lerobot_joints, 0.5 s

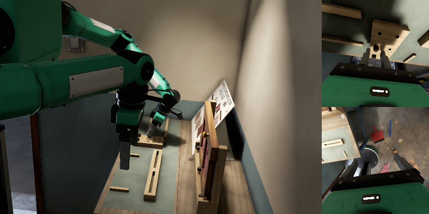R joints 83 64 -86 122 -94 89 -122, 480 -299 1138, 0 0 -100, 0 -100 0, 110. L joints 58 56 -95 82 88 -78 -154, 463 425 850, -42 0 -91, -1 -100 0, 32. Torso joints 817. Base. Camera 585 -981 1519, -5 93 -35, 99 8 7
{"right_j1.pos": 82.6, "right_j2.pos": 64.2, "right_j3.pos": -86.1, "right_j4.pos": 121.9, "right_j5.pos": -94.2, "right_j6.pos": 89.3, "right_j7.pos": -122.3, "right_grip.pos": 100, "left_j1.pos": 58.3, "left_j2.pos": 55.7, "left_j3.pos": -95.5, "left_j4.pos": 81.8, "left_j5.pos": 87.6, "left_j6.pos": -78.1, "left_j7.pos": -153.8, "left_grip.pos": 29, "t1.pos": 817.2, "forward.pos": 0.0, "left.pos": 0.0, "turn_left.pos": 0.0}

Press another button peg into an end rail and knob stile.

{"right_j1.pos": 82.6, "right_j2.pos": 64.2, "right_j3.pos": -86.1, "right_j4.pos": 121.9, "right_j5.pos": -94.2, "right_j6.pos": 89.3, "right_j7.pos": -122.3, "right_grip.pos": 100, "left_j1.pos": 57.6, "left_j2.pos": 54.8, "left_j3.pos": -95.4, "left_j4.pos": 80.5, "left_j5.pos": 87.4, "left_j6.pos": -77.5, "left_j7.pos": -154.2, "left_grip.pos": 0, "t1.pos": 817.2, "forward.pos": 0.1, "left.pos": -0.1, "turn_left.pos": 0.0}
